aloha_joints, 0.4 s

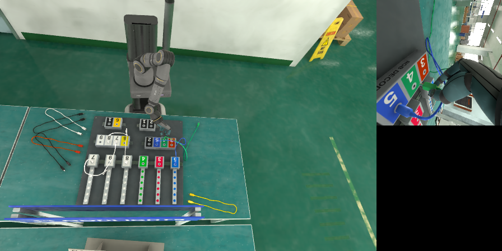R joints -47 39 -44 127 -45 -53 -18, 513 110 92, 70 -13 -70, 18 98 0, 4, tips 13 27 104, 13 48 105, 6 38 52. Torso joints 584. Base. Camera 1074 -12 1366, -44 20 -88, 14 98 15
[-0.819, 0.687, -0.763, 2.221, -0.789, -0.929, -0.315, 0.04, 0.013, 0.027, 0.104, 0.013, 0.048, 0.105, 0.006, 0.038, 0.052, 0.584, 0.000, 0.000, 0.000]

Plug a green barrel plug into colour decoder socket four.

[-0.788, 0.788, -0.747, 2.140, -0.744, -0.972, -0.306, 0.00, 0.014, 0.034, 0.102, 0.015, 0.041, 0.103, 0.006, 0.038, 0.053, 0.583, 0.000, 0.000, 0.000]
